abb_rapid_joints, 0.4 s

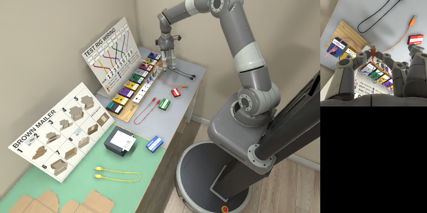R joints 27 49 16 80 -32 63 -169, 675 -183 942, -2 0 -100, -82 58 1, 10, tips 0 -19 176, 30 101 173, 0 14 178, -30 100 174. Torso joints 815. Base. Camera 64 595 1777, 37 -44 -82, -76 -65 0
MoveAbsJ [26.6,48.8,15.6,80.5,-31.6,62.8,-169.1], vmax, fine, tool0;
g_MoveTo 10.1;
Set_thumb [0.0,-19.2,176.0];
Set_index [30.3,101.0,173.1];
Set_middle [0.0,14.3,178.1];
Set_ring [-30.3,100.0,173.9];
Set_torso [815.0];
Set_base [0.0,0.0,0.0];

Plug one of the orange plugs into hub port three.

MoveAbsJ [28.3,58.9,19.7,73.5,-38.0,59.8,-168.7], vmax, fine, tool0;
g_MoveTo 0.0;
Set_thumb [0.0,-13.3,174.1];
Set_index [30.3,100.9,173.1];
Set_middle [0.0,6.5,175.3];
Set_ring [-30.3,100.5,173.7];
Set_base [-0.1,0.0,0.0];
